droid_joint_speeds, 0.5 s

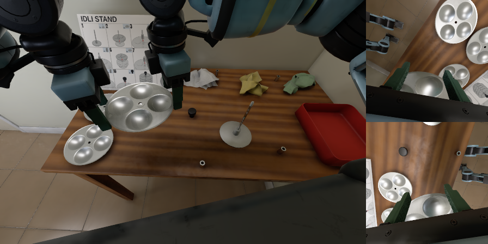R joints 135 19 -89 97 105 -94 -22, 474 -41 218, 1 0 -100, -98 -17 -1, 69. L joints 126 33 -77 111 101 -104 1, 442 122 220, 1 1 -100, 98 19 1, 70. Torso joints 377. Base. Camera 198 -14 469, 58 -12 -80, -20 -98 0

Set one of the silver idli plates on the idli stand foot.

[0.00, 0.00, 0.00, 0.00, 0.00, 0.00, 0.00, 0.37, 0.00, 0.00, 0.00, 0.00, 0.00, 0.00, 0.00, 0.37, 0.000, 0.009, 0.002, -0.108]
